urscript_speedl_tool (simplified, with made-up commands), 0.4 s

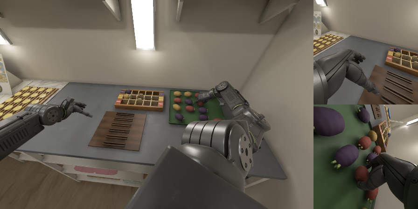R 310 584 603, 10 91 41, -99 7 8, 25, tips 13 13 105, 13 65 106, 5 37 62, -8 34 55, -18 33 50. L -348 439 395, 49 80 36, 66 -7 -75, 81, tips 13 10 103, 18 -89 104, 3 -90 105, -11 -90 102, -24 -88 86. Base. Head -54 45. Camera 1472, 0 71 71, 100 0 0

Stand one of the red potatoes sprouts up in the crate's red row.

right: speedl(in_tool([0.000, 0.000, 0.000, 0.00, 0.00, 0.00]), a=5)
right: rq_move(230)
right: set_thumb([0.002, 0.036, -0.010])
right: set_index([0.005, -0.039, -0.010])
right: set_middle([0.000, 0.001, -0.006])
right: set_ring([0.000, 0.000, -0.008])
right: set_little([0.002, 0.000, -0.004])
left: speedl(in_tool([0.000, 0.000, 0.000, 0.00, 0.00, 0.00]), a=5)
left: rq_move(0)
left: set_thumb([0.000, 0.000, 0.000])
left: set_index([0.000, 0.000, 0.000])
left: set_middle([0.000, 0.000, 0.000])
left: set_ring([0.000, 0.000, 0.000])
left: set_little([0.000, 0.000, 0.000])
set_base([0.000, 0.000, 0.000])
set_head([0.00, 0.00])
